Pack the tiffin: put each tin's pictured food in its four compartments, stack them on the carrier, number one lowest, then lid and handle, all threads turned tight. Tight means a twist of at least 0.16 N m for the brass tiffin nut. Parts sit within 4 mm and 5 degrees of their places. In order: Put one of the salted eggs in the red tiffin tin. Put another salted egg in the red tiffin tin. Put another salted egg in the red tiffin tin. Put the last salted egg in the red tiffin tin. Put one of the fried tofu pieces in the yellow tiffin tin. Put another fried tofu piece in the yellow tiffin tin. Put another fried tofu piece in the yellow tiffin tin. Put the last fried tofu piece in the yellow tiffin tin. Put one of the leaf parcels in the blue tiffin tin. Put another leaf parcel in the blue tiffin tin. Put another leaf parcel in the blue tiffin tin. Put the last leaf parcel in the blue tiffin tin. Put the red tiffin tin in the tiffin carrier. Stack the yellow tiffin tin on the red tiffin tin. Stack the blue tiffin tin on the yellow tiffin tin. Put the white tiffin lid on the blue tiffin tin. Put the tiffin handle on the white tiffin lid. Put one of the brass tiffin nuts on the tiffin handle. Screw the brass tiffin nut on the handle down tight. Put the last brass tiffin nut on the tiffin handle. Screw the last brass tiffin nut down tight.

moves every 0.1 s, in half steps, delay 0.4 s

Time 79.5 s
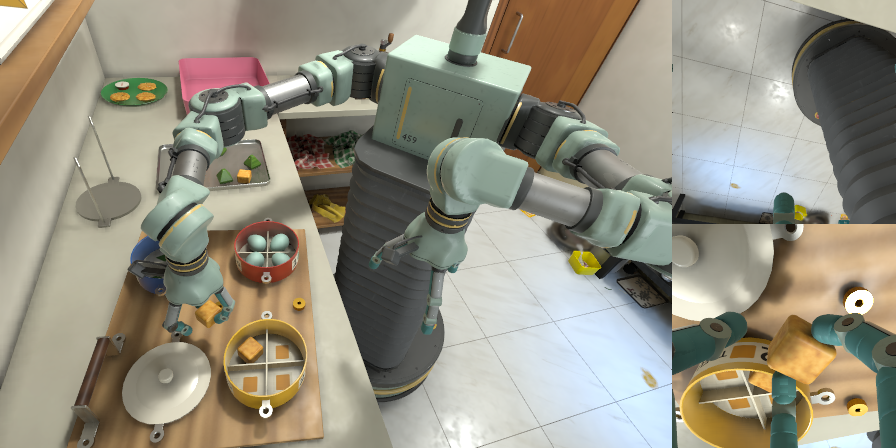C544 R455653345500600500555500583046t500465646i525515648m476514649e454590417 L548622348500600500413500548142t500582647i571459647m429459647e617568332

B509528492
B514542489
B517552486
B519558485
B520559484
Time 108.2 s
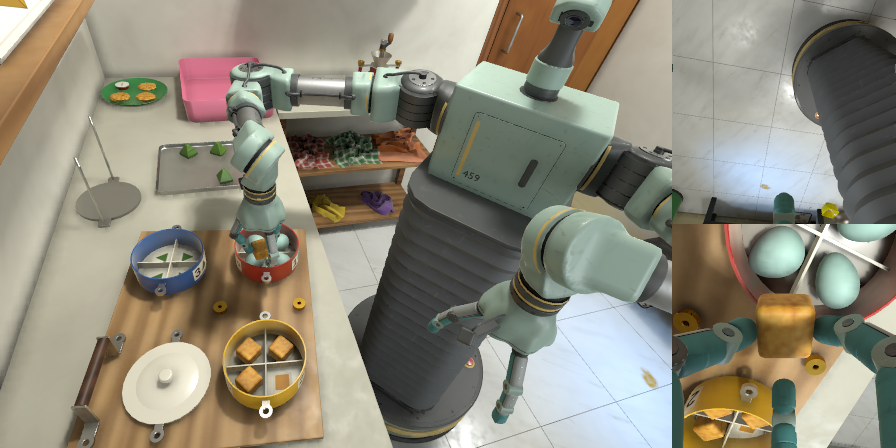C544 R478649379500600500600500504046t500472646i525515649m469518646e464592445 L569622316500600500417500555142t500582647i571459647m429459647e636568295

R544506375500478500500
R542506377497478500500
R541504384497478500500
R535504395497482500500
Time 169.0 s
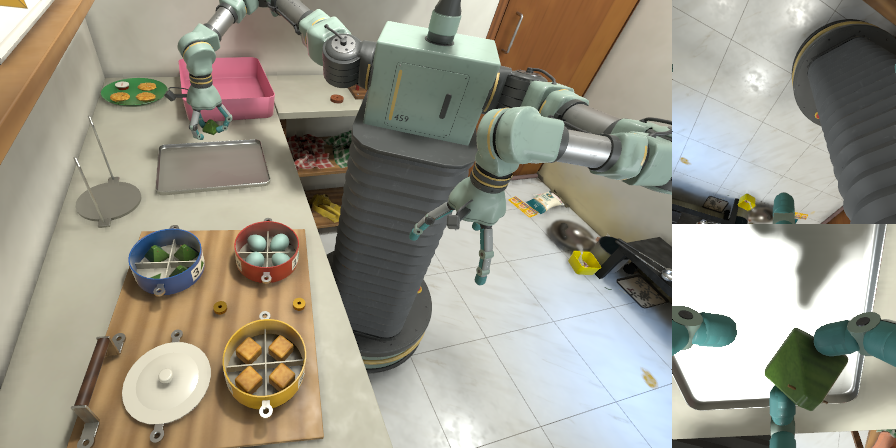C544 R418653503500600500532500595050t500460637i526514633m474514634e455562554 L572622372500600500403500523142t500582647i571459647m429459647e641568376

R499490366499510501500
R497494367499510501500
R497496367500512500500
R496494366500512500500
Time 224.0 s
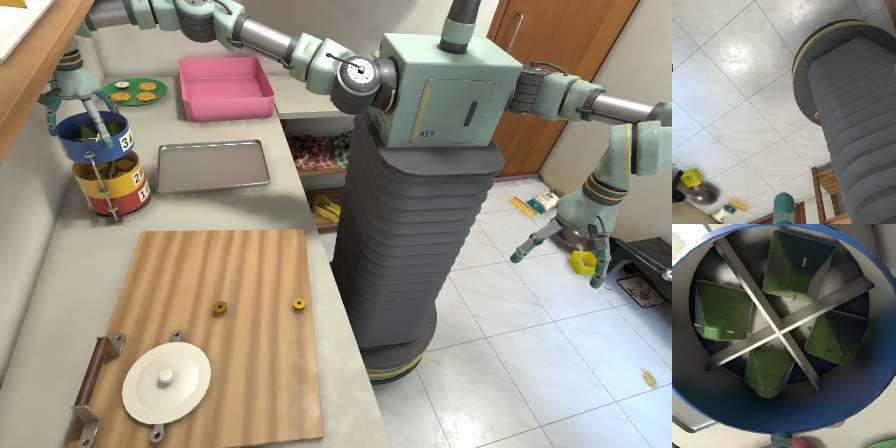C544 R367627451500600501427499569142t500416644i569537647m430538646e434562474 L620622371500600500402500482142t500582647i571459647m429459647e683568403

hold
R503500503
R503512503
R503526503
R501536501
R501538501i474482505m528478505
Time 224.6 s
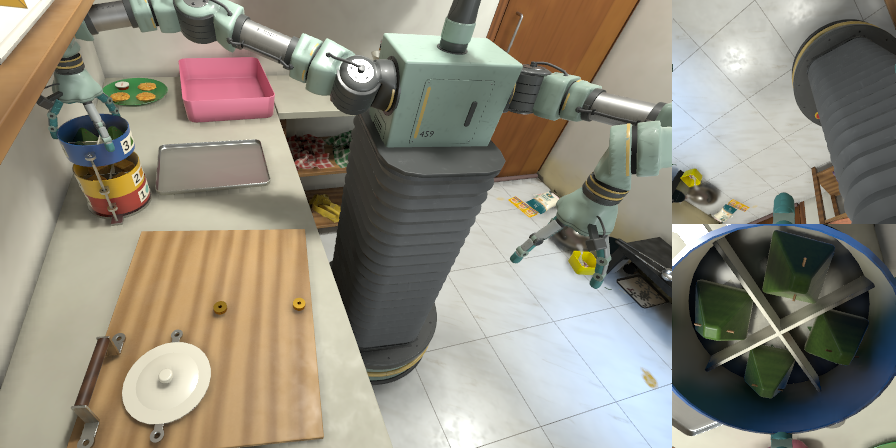C544 R367628451500600501427499569142t500416644i569537647m430538646e434562474 L620622371500600500402500482142t500582647i571459647m429459647e683568403

R503530503
R503520503
R503508503
R504502502e497512500
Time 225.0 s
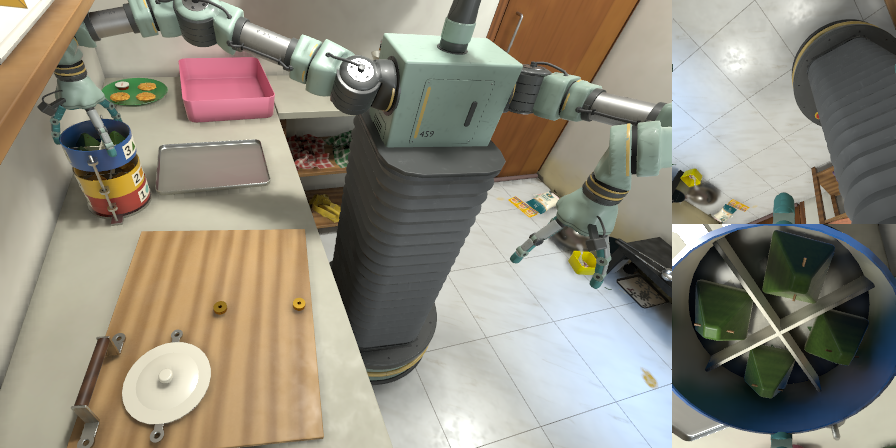C544 R367632451500600501427499569142t500416644i569537647m430538646e433565474 L620622371500600500402500482142t500582647i571459647m429459647e683568403

Ri475483505m527478505
hold
hold
R501496501
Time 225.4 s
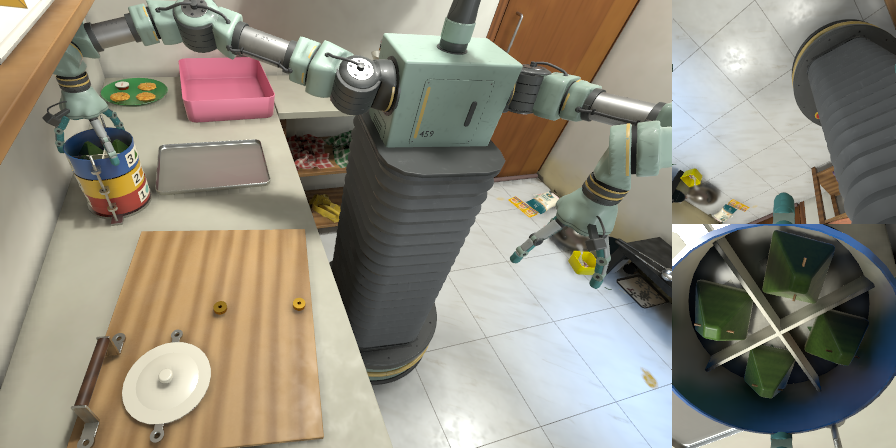C544 R367638451500600501427499569142t500416644i569537647m430538646e433568475 L620622371500600500402500482142t500582647i571459647m429459647e683568403

R501498501t499522507i478484505m525482506
Rt500510504i490493503m511491504
R503496503500500500500t500499500i501500500m500500501
Rt500499500i501501500m499501500
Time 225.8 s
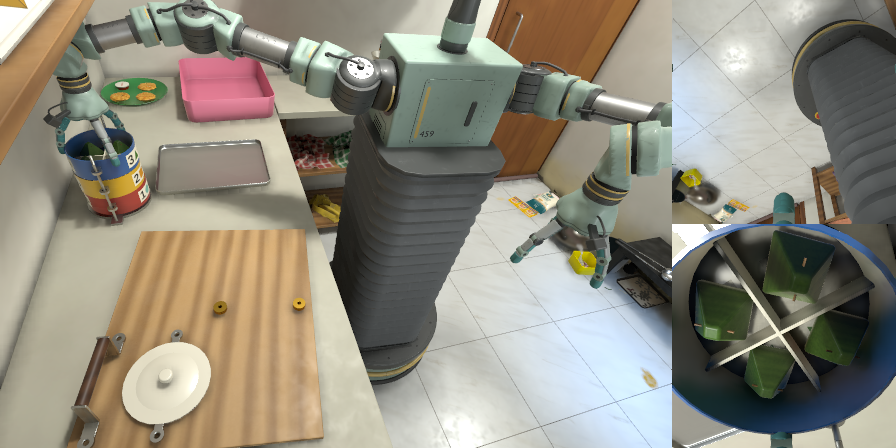C544 R367638451500600501427499569142t500416644i569538647m430538646e433568475 L620622371500600500402500482142t500582647i571459647m429459647e683568403

Rt500498499i502501500m498501500
Rt500497499i502501500m498501500
Rt500494496i507505496m493505496
Ri507506495m494505495
Rt500498498i505505496m496504496
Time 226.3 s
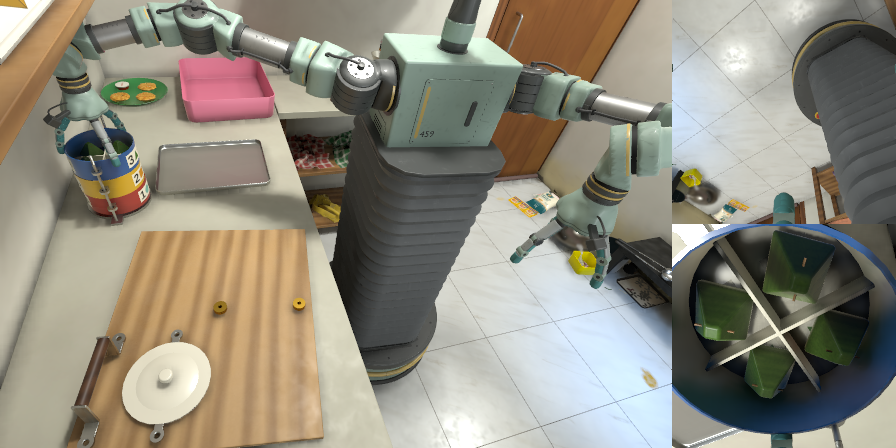C544 R367638451500600501427499569142t500412643i572539646m426540645e433568475 L620622371500600500402500482142t500582647i571459647m429459647e683568403

Rt500501500
Rt500502501m500501500
hold
hold
hold
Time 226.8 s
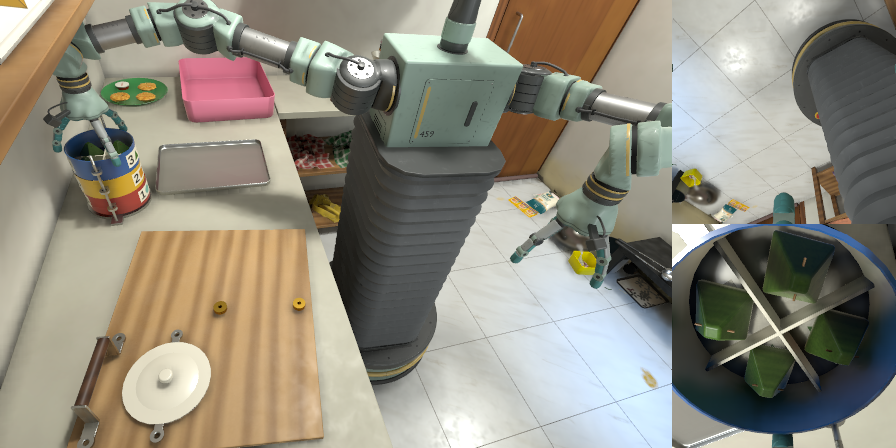C544 R367638451500600501427499569142t500408640i579545642m421545641e433568475 L620622371500600500402500482142t500582647i571459647m429459647e683568403

R501488501
R501476501
R503450503
R503430503
R503426503
R503438503
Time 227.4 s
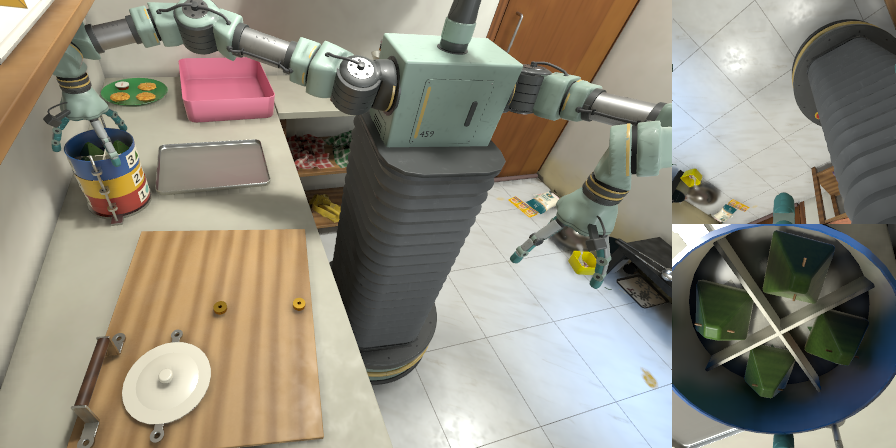C544 R367637451500600501427499569142t500409641i579545641m421545641e433568475 L620622371500600500402500482142t500582647i571459647m429459647e683568403

R503464503
R501484501
hold
hold
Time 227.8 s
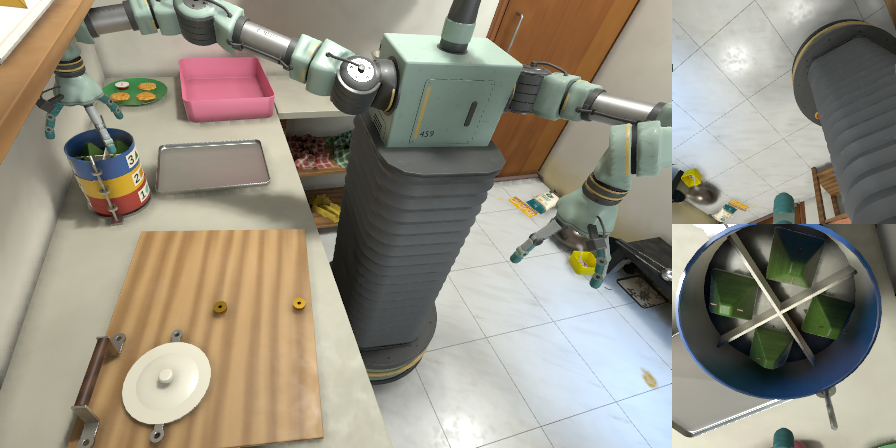C544 R367626451500600501427499569142t500409641i579545641m421545641e434561474 L620622371500600500402500482142t500582647i571459647m429459647e683568403

hold
R503496503
Rt500501501i499500501m501500501
Rt500504503i496498503m504498503
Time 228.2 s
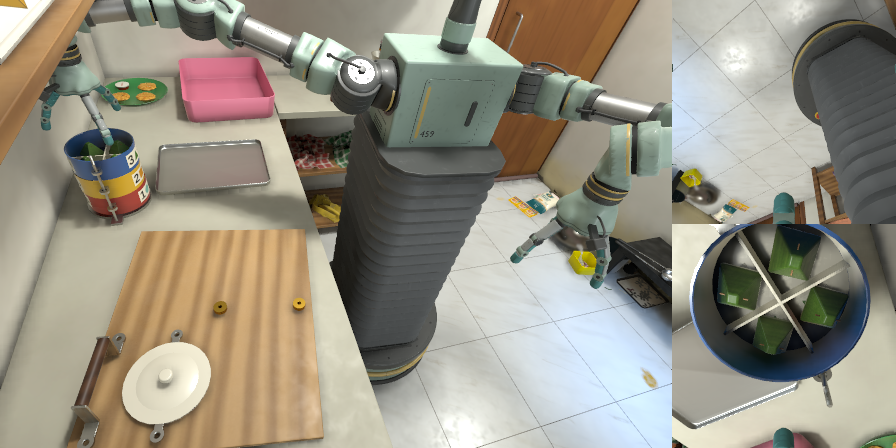C544 R367623451500600501427499569142t500409641i579545641m421545641e434560473 L620622371500600500402500482142t500582647i571459647m429459647e683568403

Rt500507504i494497504m506497504
Rt500508504i493496504m507496504
Ri495497503m505497503
Rt500503502
hold
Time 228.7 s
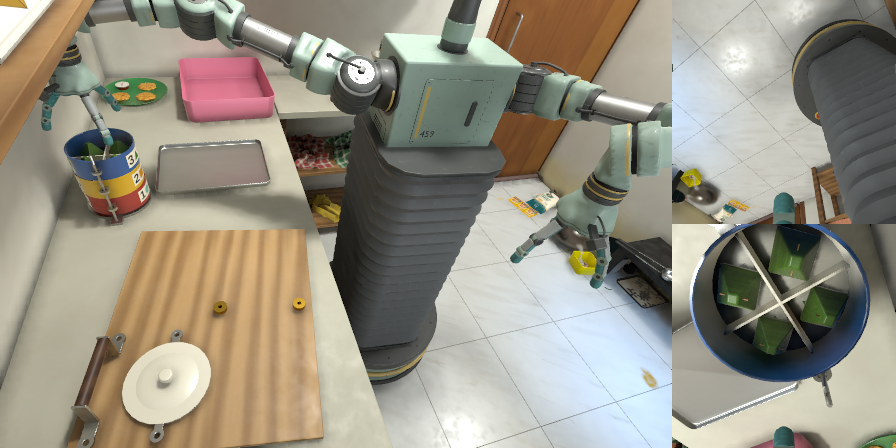C544 R367623451500600501427499569142t500413644i576544644m424544644e434560473 L620622371500600500402500482142t500582647i571459647m429459647e683568403

hold
R509500492500504500500t500504500i496498500m504498500
R519502476500510500500t500512500i489494500m511494500
R532508450500518500500i490494500
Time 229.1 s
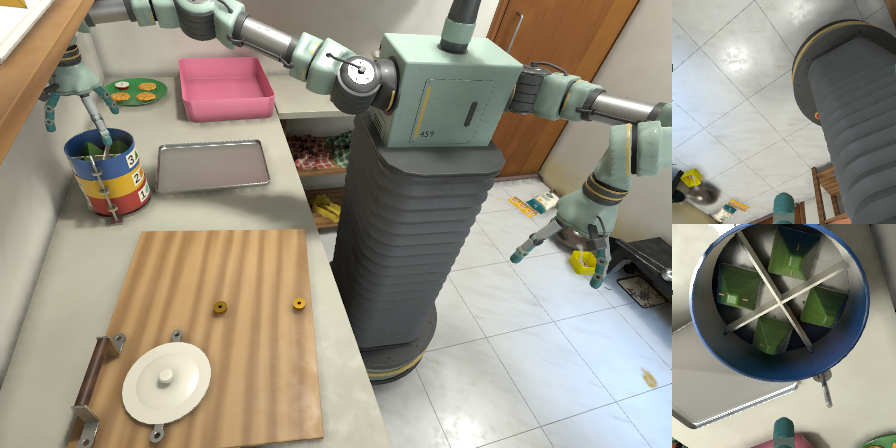C544 R367623451500600501427499569142t500418647i571541646m429541646e434560473 L620622371500600500402500482142t500582647i571459647m429459647e683568403

R547512428499524501500t500509500i490494500m509495500
R557518407499530501500t500506500i490494500m509494500e499502499
R565518397499536501500t500506500i490494500m510494500
R566520390500538500500t500506500i490494500m510494500
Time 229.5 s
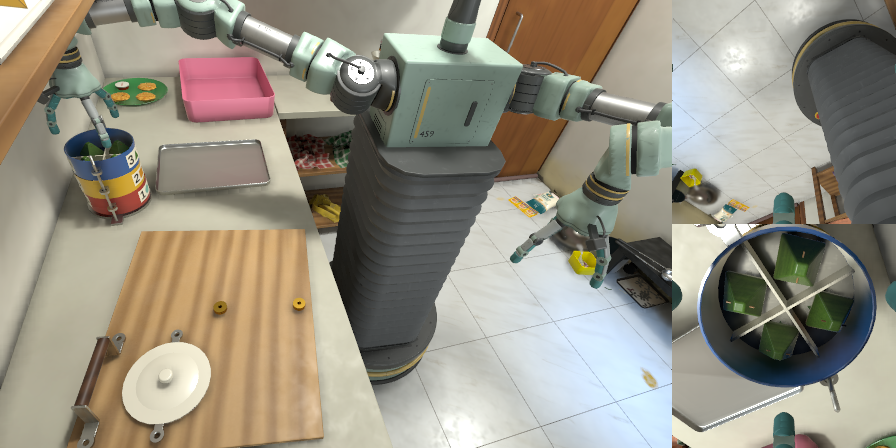C544 R369624448500600501430499571132t500426647i564537647m436537647e434560473 L620622371500600500402500482142t500582647i571459647m429459647e683568403

R568522388500540500500t500507500i490494500m510495500
R569522387499538499500t500507500i490494500m510494500
R569522390497540500500t500508500i490494500m510494500e486522453
R568520391497538500500t500508500i490494500m510494500e486528447
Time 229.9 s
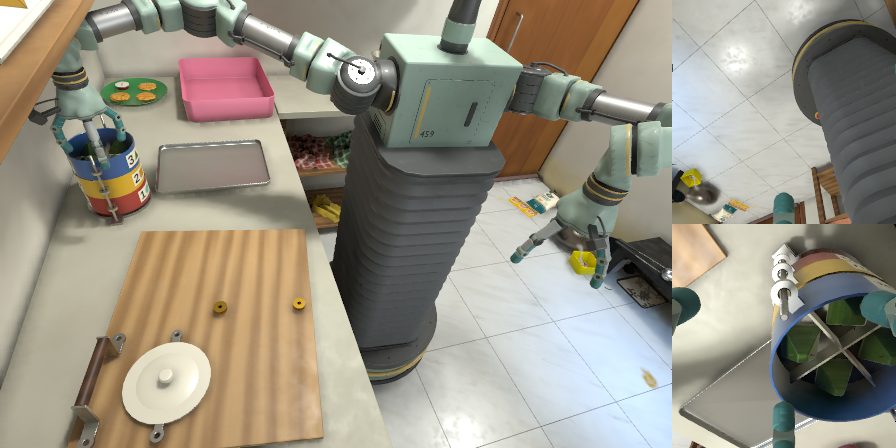C544 R380628428499600501448499585105t500436647i551529647m449529647e434559473 L620622371500600500402500482142t500582647i571459647m429459647e683568403

R569522390499540501500t500509500i490494500m510494500e486532439
R569522390500538500500t500509500i489494500m511494500e489534430
R568522388500540500500t500509500i489494500m511494500e490540423
R566520390499538499500t500512500i489494500m511494500
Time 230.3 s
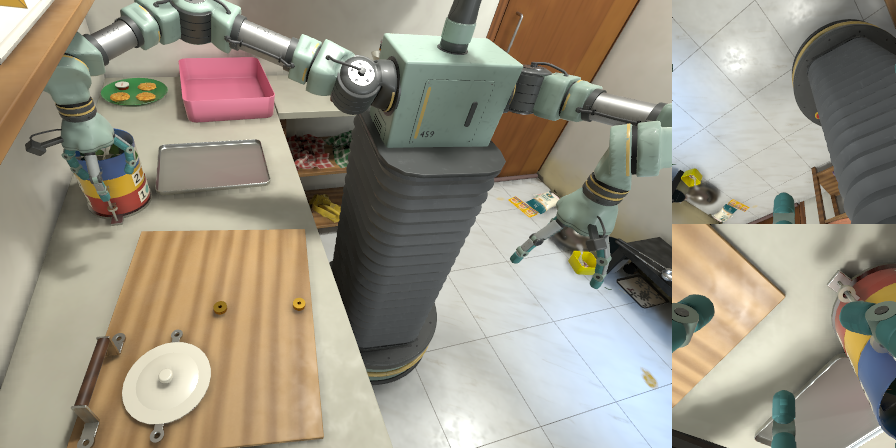C544 R392632407500600501470499595081t500445647i539522647m460523647e432562465 L620622371500600500402500482142t500582647i571459647m429459647e683568403

R568520388499538501500t500512500i495497500m505497500
R569520390499538501500t500513500i496498500m505497500
R569522390499540501500t500513500
R568522391499540499500t500506498i490494497m510494497
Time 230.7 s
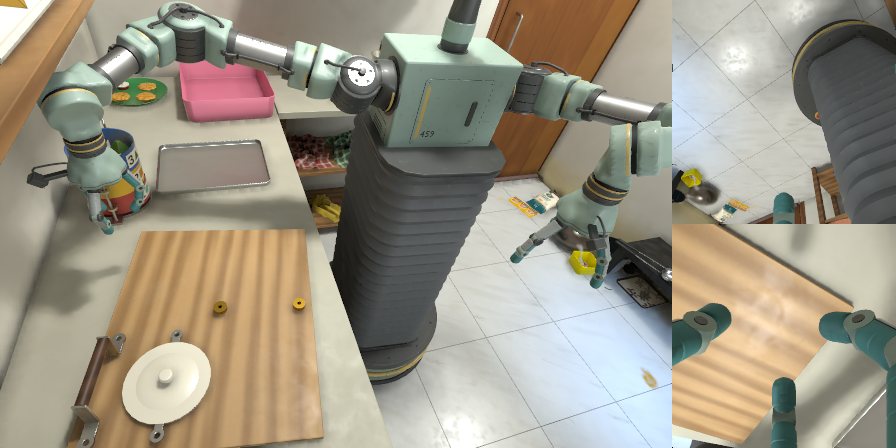C544 R404637387500600501494499600054t500457647i527515647m473516647e430568451 L620622371500600500402500482142t500582647i571459647m429459647e683568403

R566522390499538499500t500503500i499499500m501499500
R566522390499538501500t500502500
R568520388499538501500
R569520390499538501500
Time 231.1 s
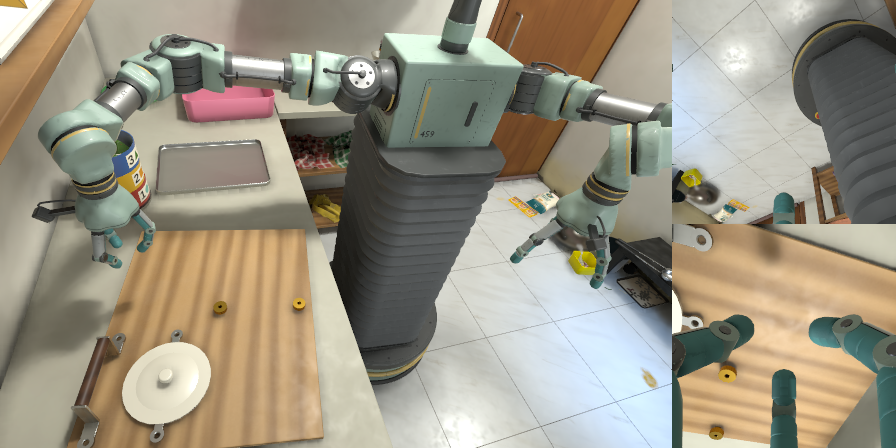C544 R415641368500600501515499599039t500471647i523513647m477513647e430576439 L620622371500600500402500482142t500582647i571459647m429459647e683568403

R569520390499538501500i501501500m499501500
R563520398499534501500e568520391
R557516409499530501500e566500401
R543508432499524501500e556492425
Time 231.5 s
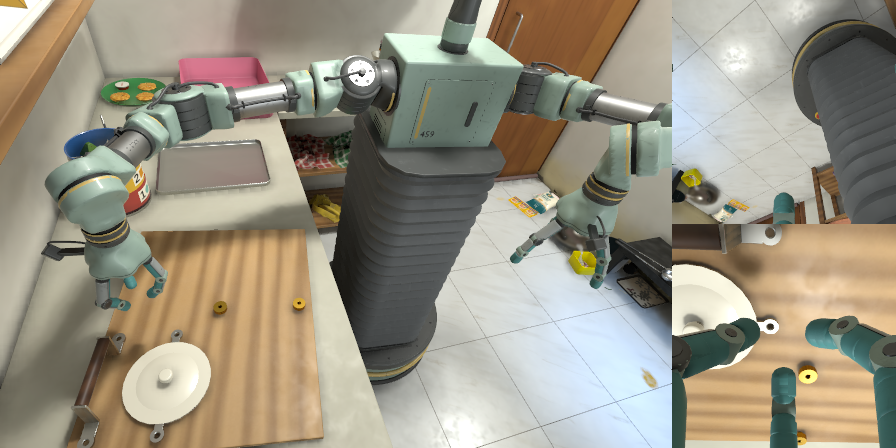C544 R428646345500600500541500591035t500474647i522512647m478512647e438594415 L620622371500600500402500482142t500582647i571459647m429459647e683568403

R529504455499516501500e542494446
R516502479499510501500
R506500494
hold
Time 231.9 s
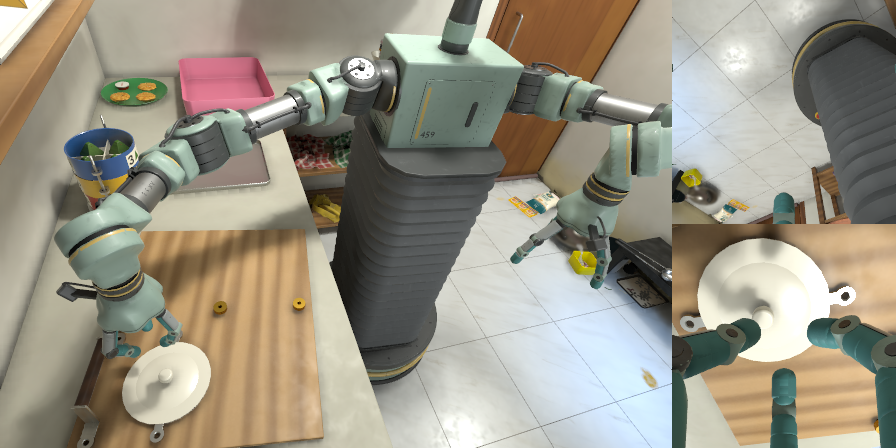C544 R438649327500600500558500581036t500474647i522513647m477513647e449596397 L620622371500600500402500482142t500582647i571459647m429459647e683568403

hold
hold
R503514503
R504536504500498500500
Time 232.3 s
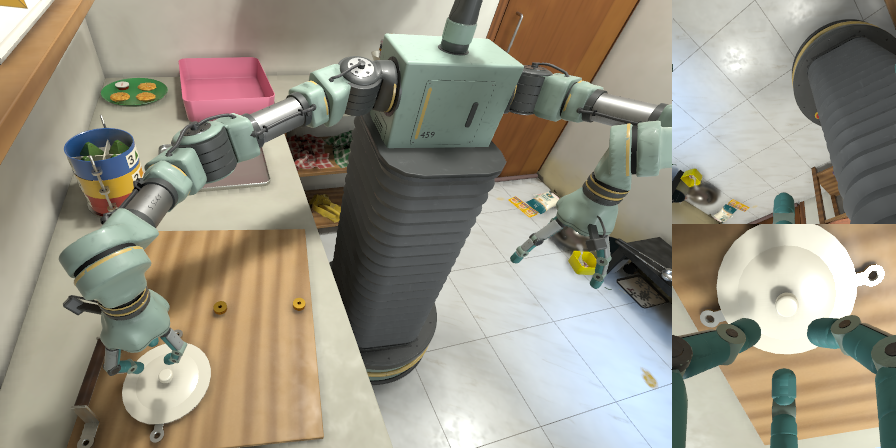C544 R440650324500600500562500578036t500474647i522513647m477513647e452595394 L620622371500600500402500482142t500582647i571459647m429459647e683568403

R504564507
R503582509
R501580507
R501566504499500499500
R503540503
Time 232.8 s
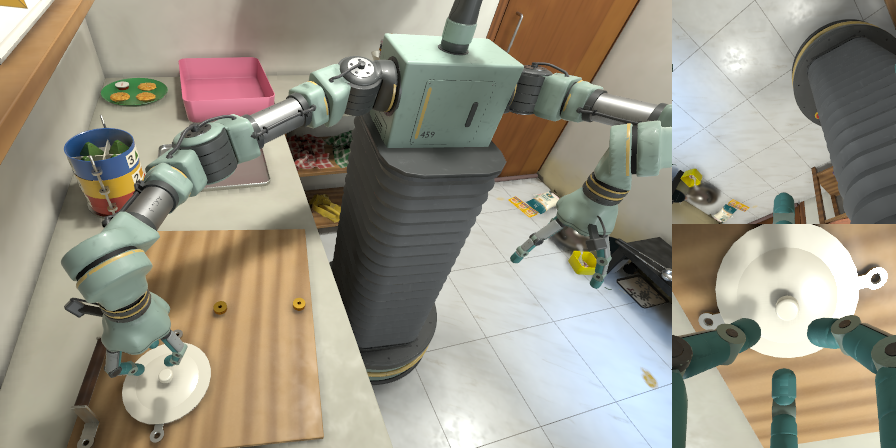C544 R440654324499600500562500579036t500474647i522513647m477513647e452598394 L620622371500600500402500482142t500582647i571459647m429459647e683568403

R503522503
R503508503500500500500
hold
hold
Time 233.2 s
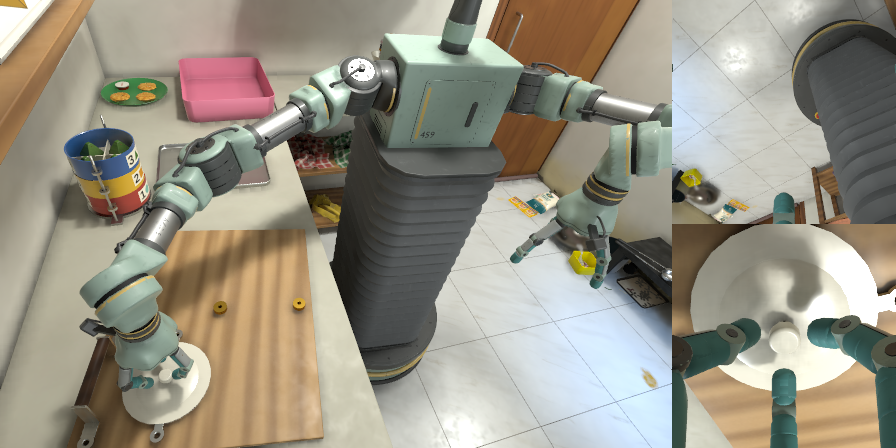C544 R440669325500600500561500579036t500474647i522513647m477513647e454605394 L620622371500600500402500482142t500582647i571459647m429459647e683568403

hold
Rt500505500i496498500m504498500
Rt500509500i492495500m508495500
Rt500506498i492495497m508495497
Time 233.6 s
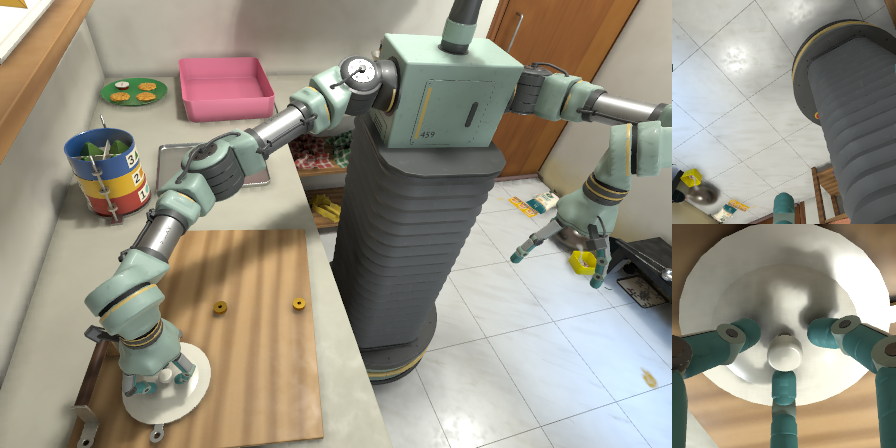C544 R440671325500600500561500579036t500474647i522513647m477513647e455605394 L620622371500600500402500482142t500582647i571459647m429459647e683568403

Rt500503500i497498500m503498500
Rt500501499i498499499m502499499
Rt500510497i489494495m512494495
Rt500517491i479488487m521488487
Rt500520489i475486483m525485483
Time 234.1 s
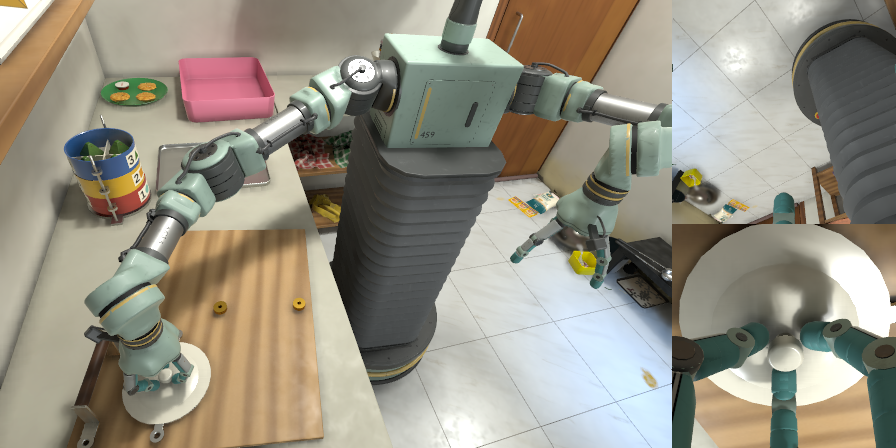C544 R440671325500600500561500579021t500481646i516509646m483509646e455605394 L620622371500600500402500482142t500582647i571459647m429459647e683568403

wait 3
R501494504i477486484
R503494506
hold
hold
R501494504
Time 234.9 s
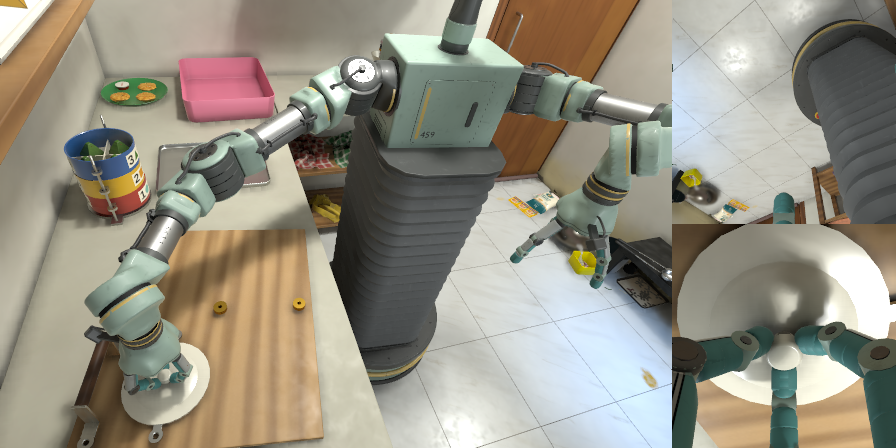C544 R440671325500600500561500579017t500484645i514508645m486508645e455605394 L620622371500600500402500482142t500582647i571459647m429459647e683568403

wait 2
R503486503
R503476503
R501452504
R501430510
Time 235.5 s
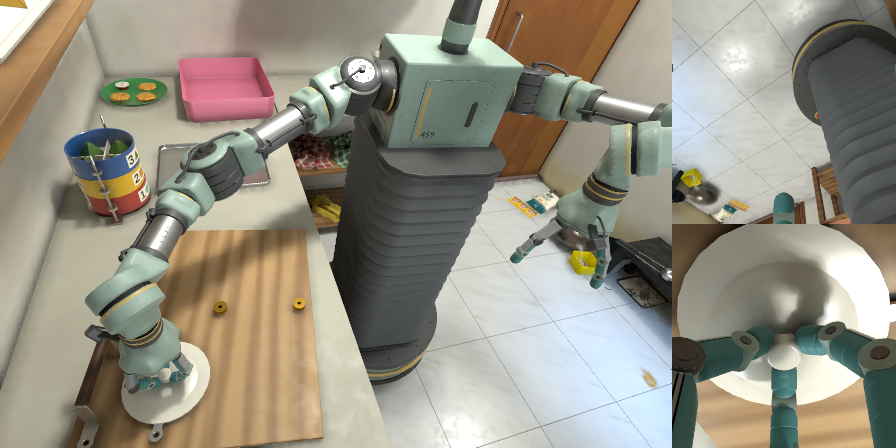C544 R440671325500600500561500579017t500484645i514508645m486508645e454605394 L620622371500600500402500482142t500582647i571459647m429459647e683568403

R497408523
R491398539500498500500
R479398562500496500500
R473406581
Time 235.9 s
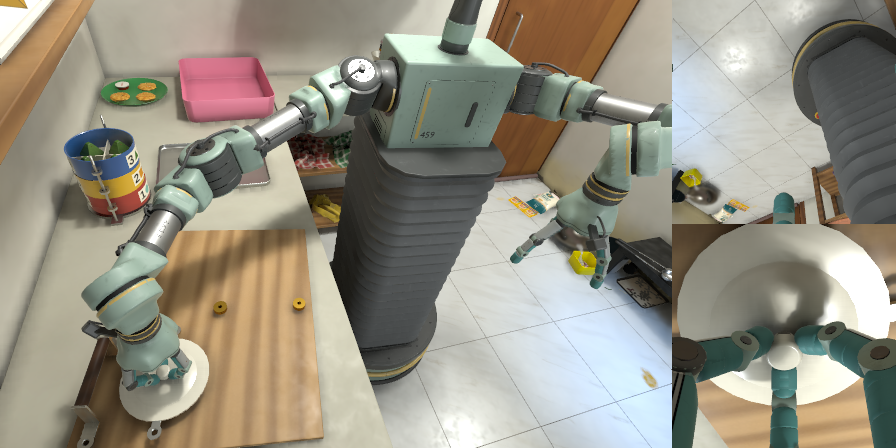C544 R440664325500600500561500579017t500484645i514508645m486508645e452602395 L620622371500600500402500482142t500582647i571459647m429459647e683568403

R468414597500496500500
R466416604501496499500
R465418605501496499500
R462420605501496499500
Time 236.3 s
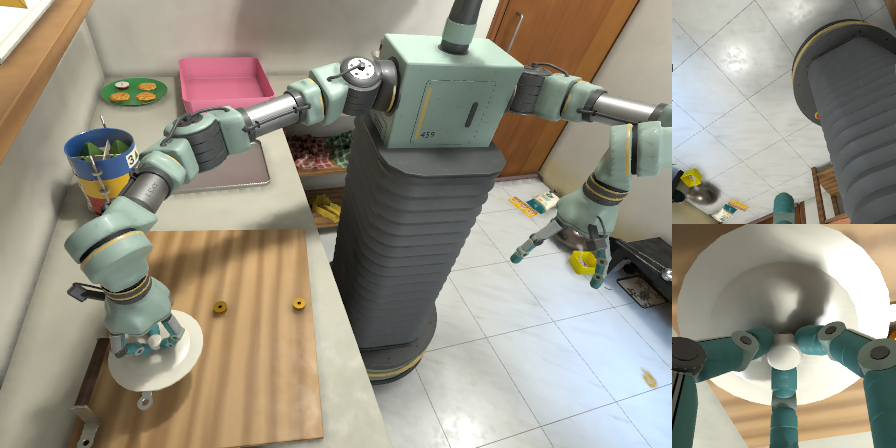C544 R438649332500600500560500580017t500484645i514508645m486508645e446595401 L620622371500600500402500482142t500582647i571459647m429459647e683568403

R464428607500496500500
R462438611500494500500
R459456616
R459470622501496499500
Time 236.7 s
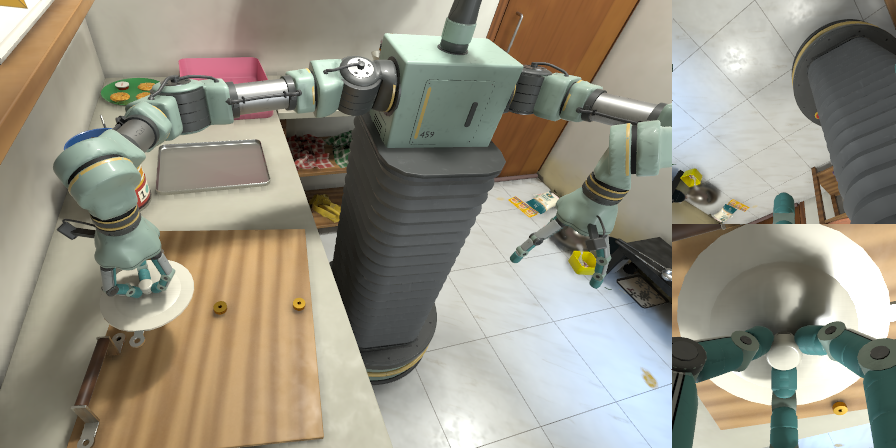C544 R430633353500600500558500581017t500484645i514508645m486508645e434585423 L620622371500600500402500482142t500582647i571459647m429459647e683568403

R456484625501496499500
R456492628500494500500
R456496628500494500500
R456496628e510480609
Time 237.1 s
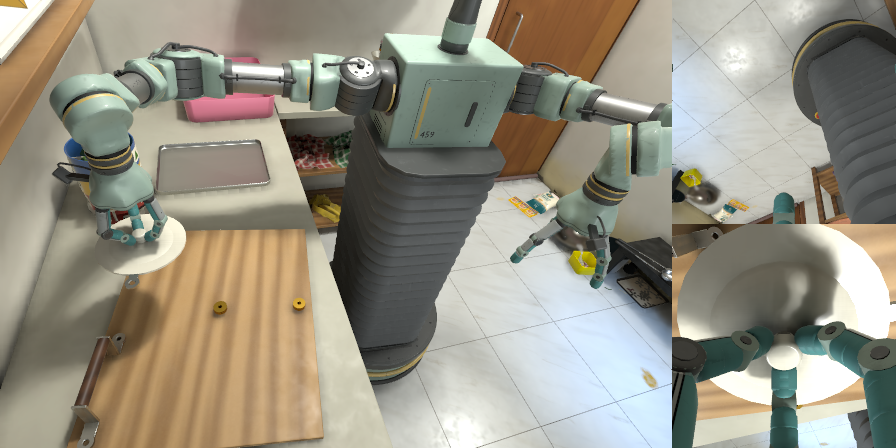C544 R424624371500600500556500583017t500484645i514508645m486508645e431580437 L620622371500600500402500482142t500582647i571459647m429459647e683568403

R456494628501496499500e515490602
R456494628500496500500
R455494629500496500500
R455494629500496500500
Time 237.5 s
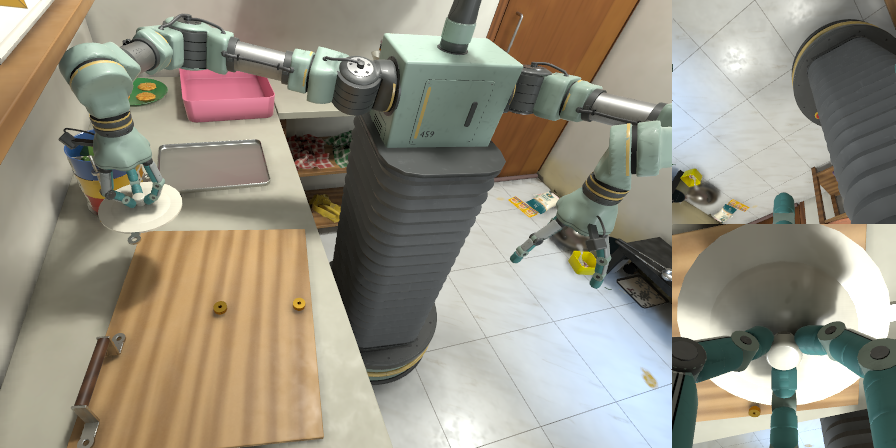C544 R416624394500600500553500585017t500484645i514508645m486508645e430573460 L620622371500600500402500482142t500582647i571459647m429459647e683568403

R455490629500494500500e532484583
R455488626e534486576
R455488626500496500500e534486567
R455488623500496500500e533482557
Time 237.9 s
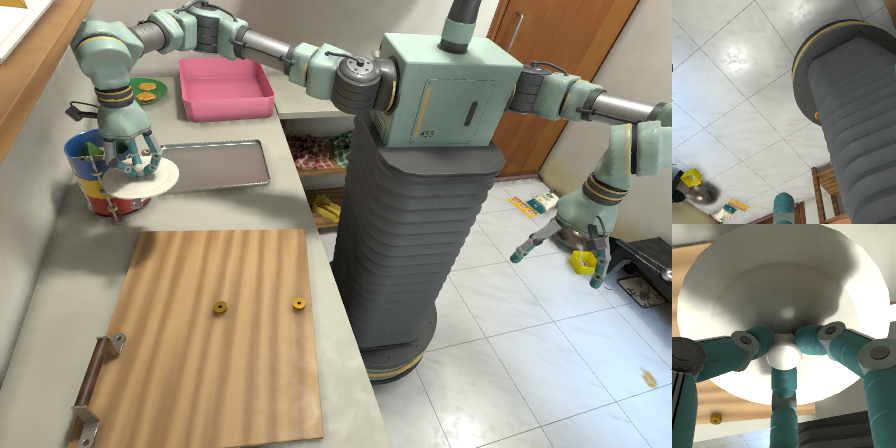C544 R407623417500600500551500586017t500484645i514508645m486508645e434571480 L620622371500600500402500482142t500582647i571459647m429459647e683568403

R451488613501496501500e525484540
R444488595501496501500
R431490561
R420494529
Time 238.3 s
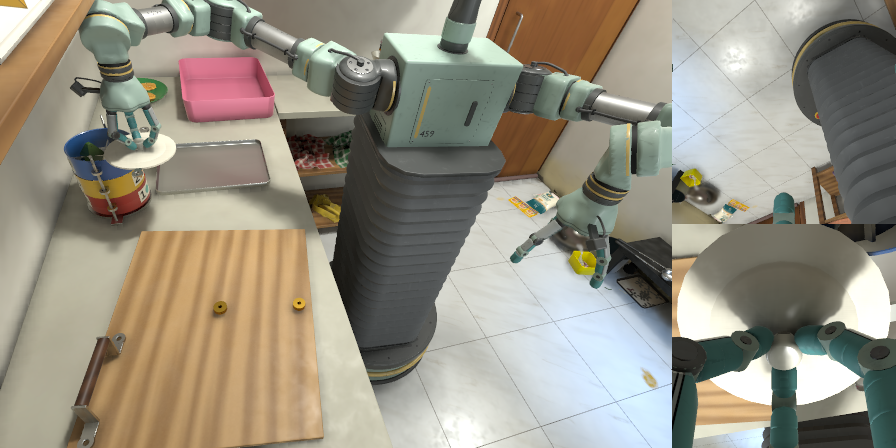C544 R398622442501600500548500588017t500484645i514508645m486508645e442567497 L620622371500600500402500482142t500582647i571459647m429459647e683568403

R412496498500498500500
R411496482
R421496478
R435496482
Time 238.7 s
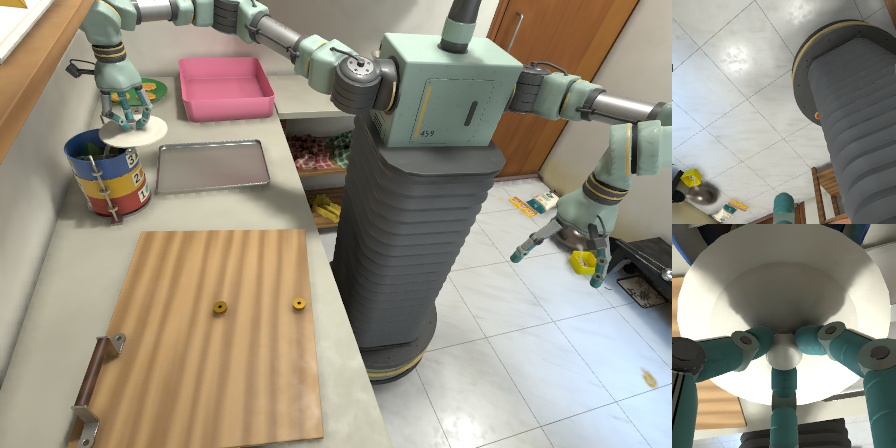C544 R388621455501600500547500588017t500484645i514508645m486508645e443565499 L620622371500600500402500482142t500582647i571459647m429459647e683568402

R456496489
R475496494
R489496500
hold
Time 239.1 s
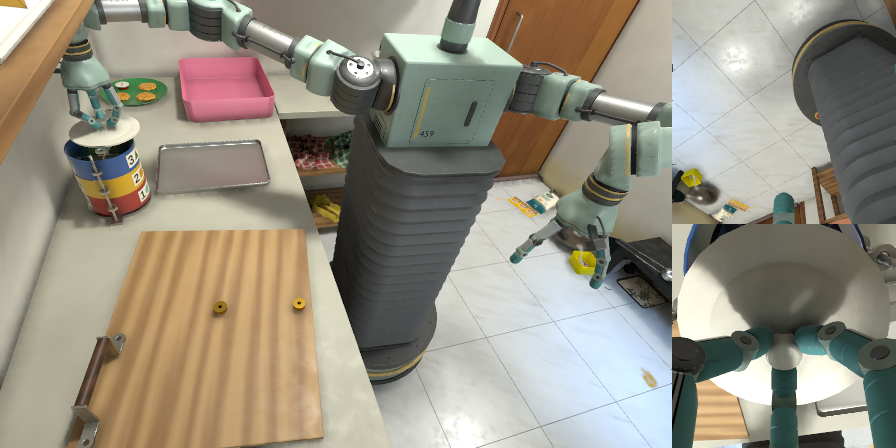C544 R372621452501600500546499589017t500484645i514508645m486508645e436565484 L620622371500600500402500482142t500582647i571459647m429459647e683568402

hold
hold
hold
hold
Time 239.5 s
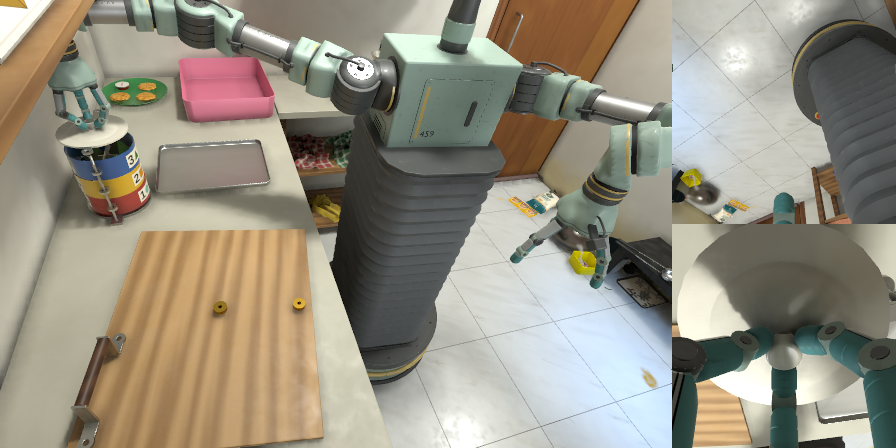C544 R367621451501600500546499589017t500484645i514508645m486508645e433565474 L620622371500600500402500482142t500582647i571459647m429459647e683568403

R503496500
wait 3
R504496502
R506498503500502500500
R508498503
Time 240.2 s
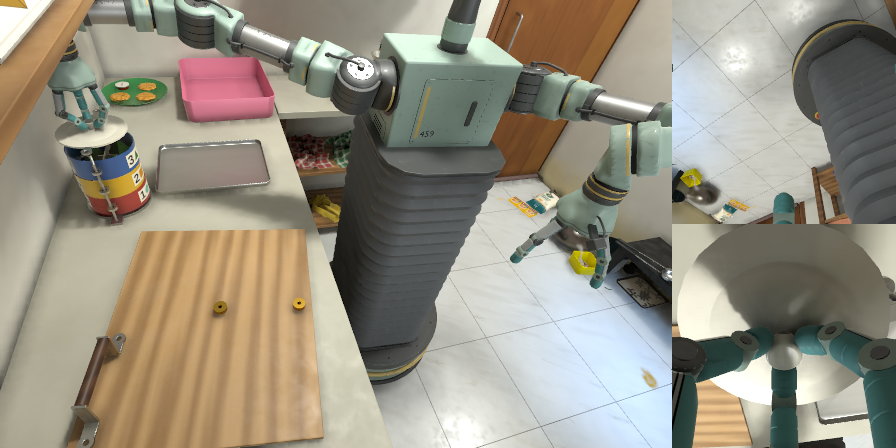C544 R367621450501600500546500589017t500484645i514508645m486508645e433566474 L620622371500600500402500482142t500582647i571459647m429459647e683568403

R510502504
R507506504
R506512503e500514506
R503512503e499516501
R503510503e497516500
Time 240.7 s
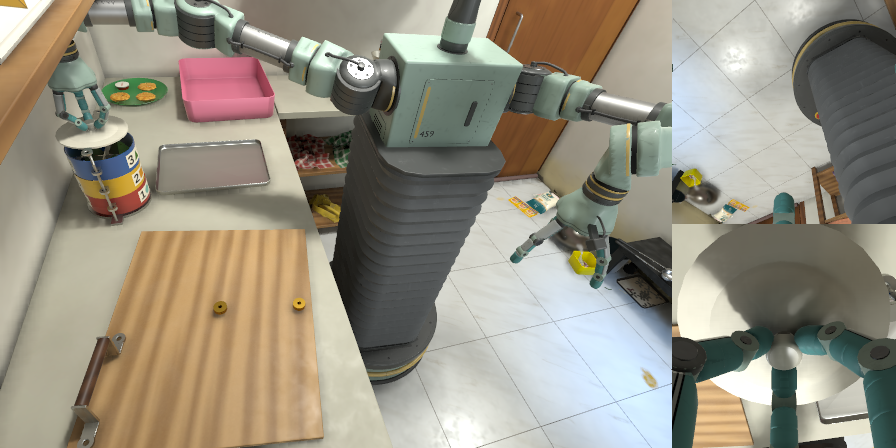C544 R367621450501600500547499588017t500484645i514508645m486508645e433566474 L620622371500600500402500482142t500582647i571459647m429459647e683568403

R503504503
hold
hold
hold
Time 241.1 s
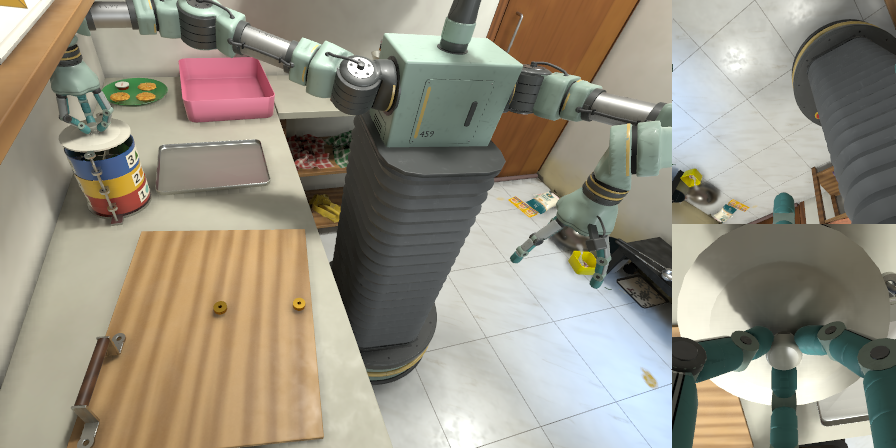C544 R368624450501600500547500588017t500484645i514508645m486508645e433568476 L620622371500600500402500482142t500582647i571459647m429459647e683568403

R501504501
R501512501
R501520501
R503520503
R503516503
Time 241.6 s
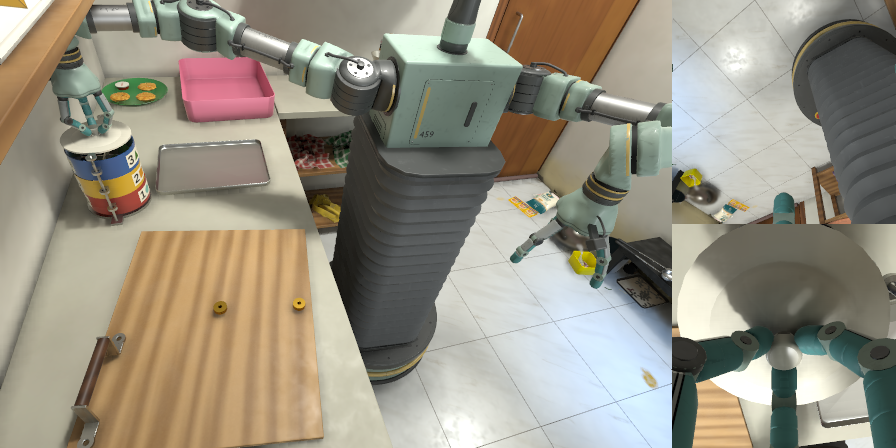C544 R368624450501600500547499588017t500484645i514508645m486508645e433568477 L620622371500600500402500482142t500582647i571459647m429459647e683568403

R503508503
R503502503
hold
hold
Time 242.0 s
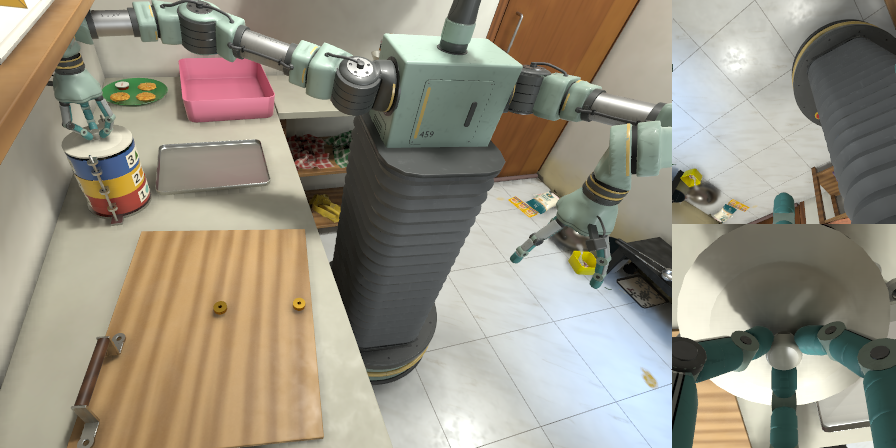C544 R368629450501600500547499588017t500484645i514508645m486508645e433571477 L620622371500600500402500482142t500582647i571459647m429459647e683568403

Rt500514493i482489489m518488489
Rt500505498i494496497m506496497
Rt500499500i501500500m499500500
Rt500498500i502501500m498501500
Rt500497500i502502500m498502500
Rt500496500i503502500m497502500
Rt500494500i505503500m495503500
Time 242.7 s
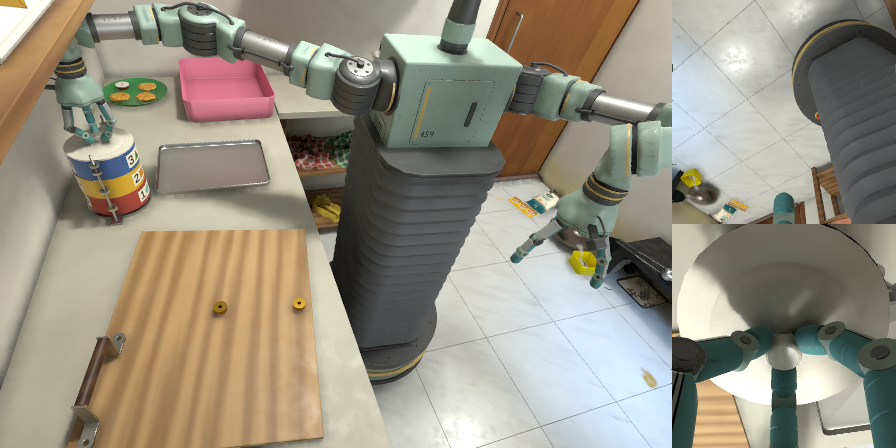C544 R368629450501600500547500588020t500482646i516509646m484509646e433571477 L620622371500600500402500482142t500582647i571459647m429459647e683568403

Ri505503501
Rt500497501
Rt500498501m498501501
hold
hold
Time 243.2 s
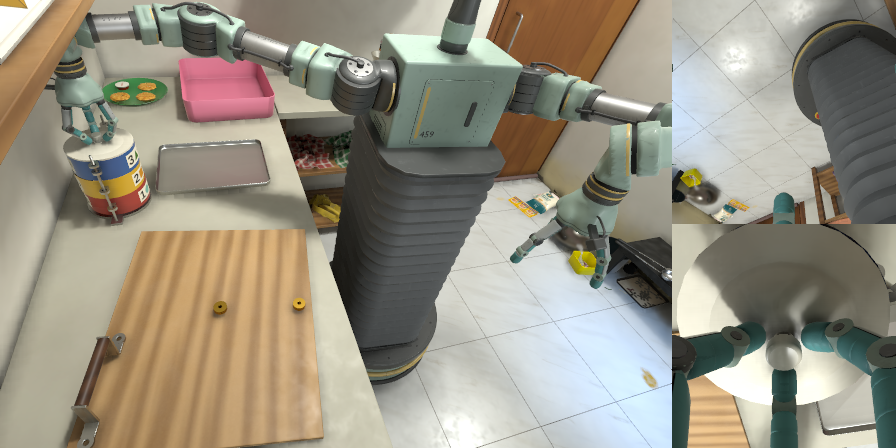C544 R368630450501600500547499588031t500476646i520512646m480512646e433571477 L620622371500600500402500482142t500582647i571459647m429459647e683568403

R501490504
R501482501
R507468493501502501500
R515462478501506504500
R527464455498510507500
R537476432498516510500
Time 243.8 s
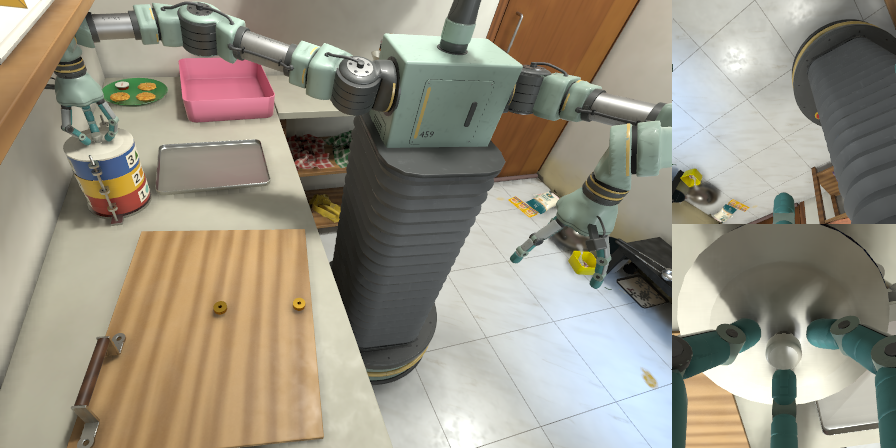C544 R368629450501600500547499588035t500474647i522513647m478513647e433571477 L620622371500600500402500482142t500582647i571459647m429459647e683568403

R549492409495520513500e500512511
R555506395497524514500
R559514388495524515500
R559518388495526515500
